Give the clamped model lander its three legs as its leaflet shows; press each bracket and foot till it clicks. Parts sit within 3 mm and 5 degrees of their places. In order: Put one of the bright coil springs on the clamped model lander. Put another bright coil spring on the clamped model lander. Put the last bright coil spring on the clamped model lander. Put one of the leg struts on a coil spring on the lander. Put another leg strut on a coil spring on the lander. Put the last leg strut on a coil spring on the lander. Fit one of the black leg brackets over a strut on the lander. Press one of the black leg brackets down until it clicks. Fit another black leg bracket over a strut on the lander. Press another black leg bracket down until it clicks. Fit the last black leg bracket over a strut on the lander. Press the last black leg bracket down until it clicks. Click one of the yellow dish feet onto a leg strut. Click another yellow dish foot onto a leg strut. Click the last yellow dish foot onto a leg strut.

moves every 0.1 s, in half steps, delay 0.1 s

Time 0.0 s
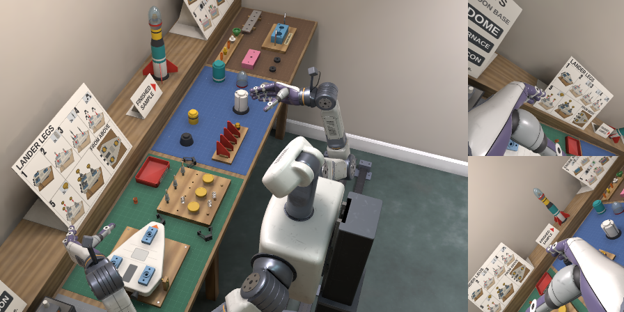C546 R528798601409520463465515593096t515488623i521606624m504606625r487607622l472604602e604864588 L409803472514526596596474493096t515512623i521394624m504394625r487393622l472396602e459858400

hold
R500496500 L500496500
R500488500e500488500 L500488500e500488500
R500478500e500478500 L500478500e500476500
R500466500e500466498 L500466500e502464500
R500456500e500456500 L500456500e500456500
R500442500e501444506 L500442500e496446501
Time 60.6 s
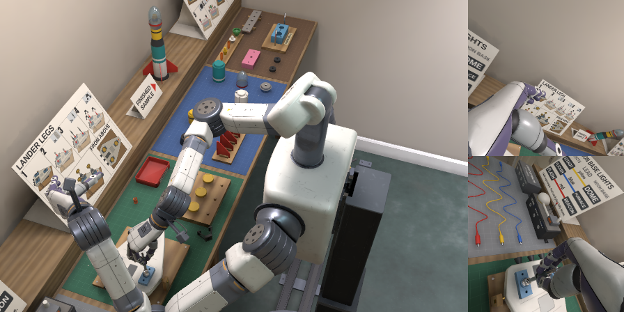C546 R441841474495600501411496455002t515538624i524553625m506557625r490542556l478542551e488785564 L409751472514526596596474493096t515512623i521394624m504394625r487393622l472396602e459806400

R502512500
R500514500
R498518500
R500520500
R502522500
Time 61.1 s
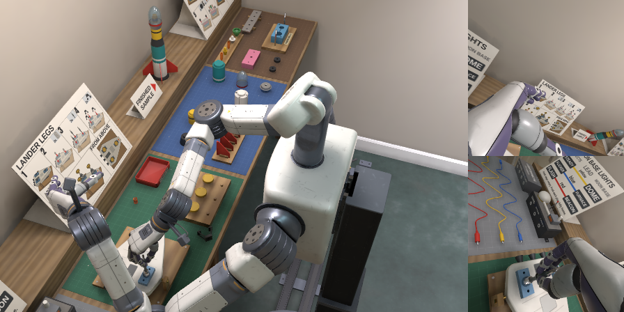C546 R441845474494600501411495455002t515538624i524553625m506557625r490542556l478542551e489787564 L409751472514526596596474493096t515512623i521394624m504394625r487393622l472396602e459806400

R502520500
R500516500
R498512500
R498512500t500510497m500492496
R500512500
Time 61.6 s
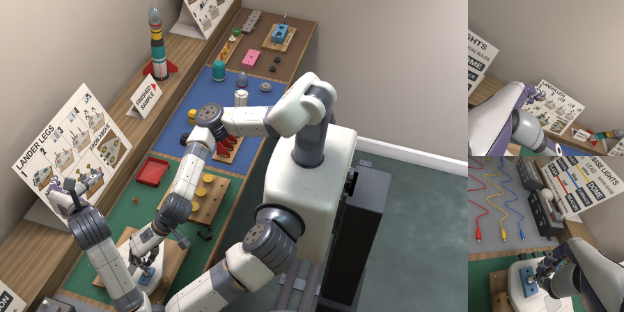C546 R441849474494600501411495455002t515538624i524553625m506557625r490542556l478542551e490789564 L409751472514526596596474493096t515512623i521394624m504394625r487393622l472396602e459806400

R502512500
R502512500
R500510500
R500508500
Re498496500
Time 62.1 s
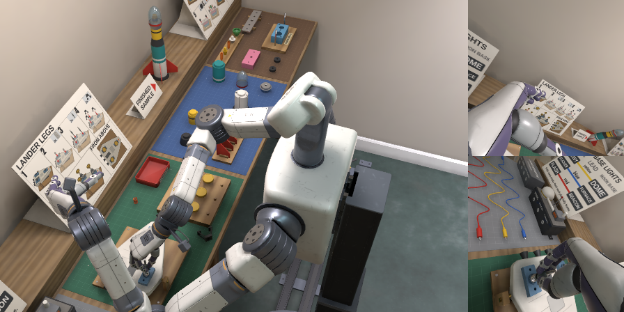C546 R441851474494600501411495455002t515537624i524552625m507557625r490542556l478542551e490791563 L409751472514526596596474493096t515512623i521394624m504394625r487393622l472396602e459806400

R500502500
hold
hold
Rt501508497i499497499m499494497
Rt500503499i500499500m500498499
Rt500499500i500501500m500501500
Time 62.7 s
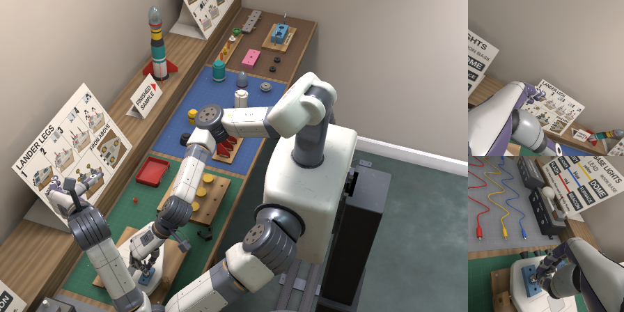C546 R441852474494600501411495455002t515537624i524552625m507557625r490542556l478542551e490790563 L409751472514526596596474493096t515512623i521394624m504394625r487393622l472396602e459806400

Rt500497500i500503500m500503500
Rt500495500i500506500m500505500
Rt500489500i500513500m500511500r500500503l500498504
Rt500492500i499514500m500509500r500499503l500499503
Ri499509500m500505500r500498507l501498506
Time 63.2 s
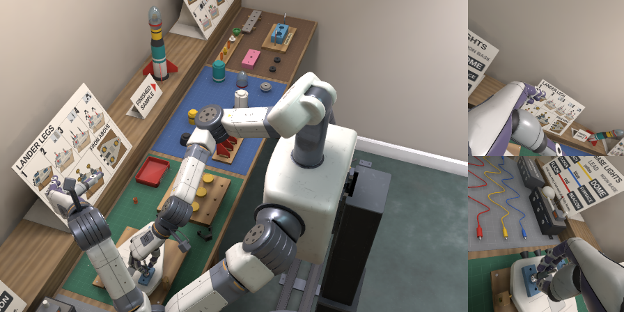C546 R441852474494600501411495455014t514532624i525559625m507563625r490542556l478541552e490791563 L409751472514526596596474493096t515512623i521394624m504394625r487393622l472396602e459806400

Rt501499500i499503500r500499504l501500503
Rm500499500l500500503
R500492500i500499500r500500502l500500502
R500460500
R499430506500502500500r500500502
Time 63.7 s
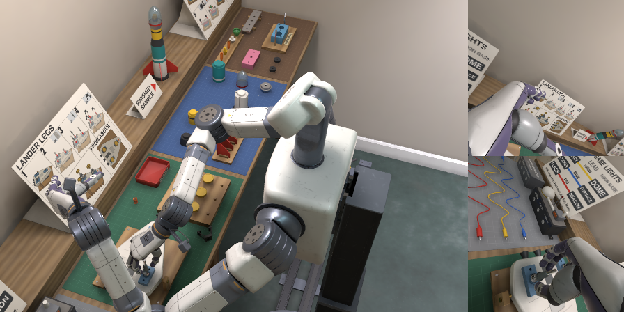C546 R441852474494600501411495455026t515527624i523567625m507567625r490541562l478540557e490790563 L409751472514526596596474493096t515512623i521394624m504394625r487393622l472396602e459806400

R506432538500506500500r500500502l501500501e502458540
R512458577500508498500e523470569
R519492610500512498500e542482591
R520508623500512498500r500500501l500499501
R520518624500514498500
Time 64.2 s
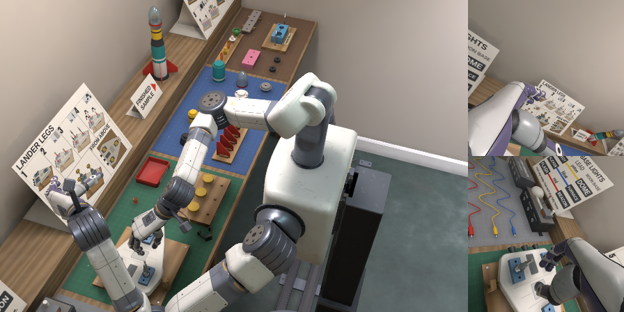C546 R443840485494600501409495459025t515527624i524567625m507567625r490541565l479540559e493784575 L409751471514526596596474493096t515512623i521394624m504394625r487393622l472396602e459806400

R520516624500516498500
R522514622499516496500e572492581
R522512624501518496500e576486578
R520512624502518498500e579482573
R520512623500518498500e584486566
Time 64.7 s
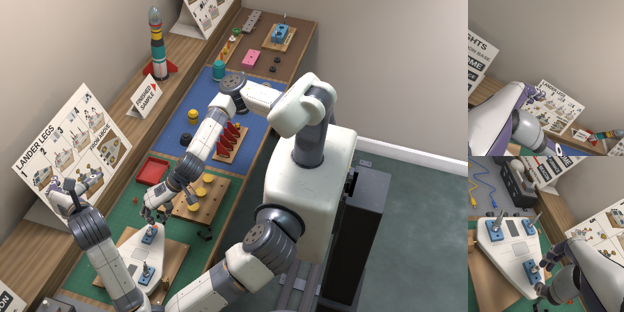C546 R448844515496600501404497471025t515527624i524567625m507567625r490541566l479539560e510782596 L409751472514526596596474493096t515512623i521394624m504394625r487393622l472396602e459806400

R520512623500518498500e584484560
R520510624499518496500e587482555
R520510624500518498500e586480547
R519510627500518498500e584478541
R520510624500518498500e581480534
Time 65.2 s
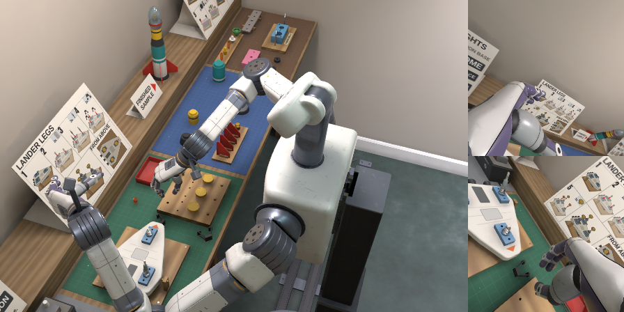C546 R453846544498600501401498486025t515527624i524567625m507567625r490541566l479539560e530778610 L409751472514526596596474493096t515512623i521394624m504394625r487393622l472396602e459806400

R521510626500518498500e580478530
R520508624498516498500
R520508624500514498500
R519508619500512498500
R517514609500512498500
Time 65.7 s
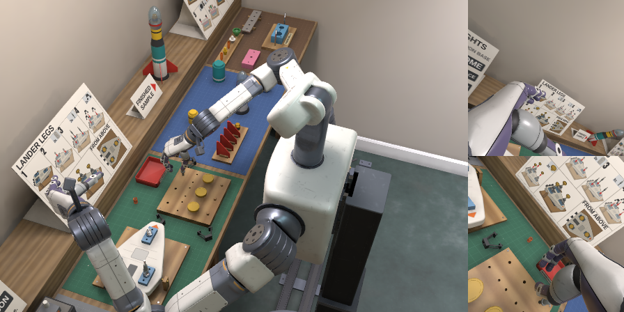C546 R457849571499600500400499498025t515527624i524567625m507567625r490541566l479539560e549773617 L409751472514526596596474493096t515512623i521394624m504394625r487393622l472396602e459806400

R513532579
R507546541500506500500
R503540514
hold
R500504500
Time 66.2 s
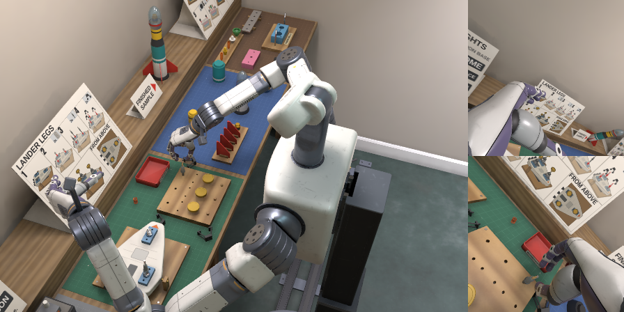C546 R460856590500600500400500506025t515527624i524567625m507567625r490541566l479539560e555774617 L409751472514526596596474493096t515512623i521394624m504394625r487393622l472396602e459806400

hold
hold
R500514502t500502500i500499500m500499500
R498530502t500507499i500497500m500497499r500500498l500501498e489504498
R498542500t500502500i500499500m500499500r500499500l500500499
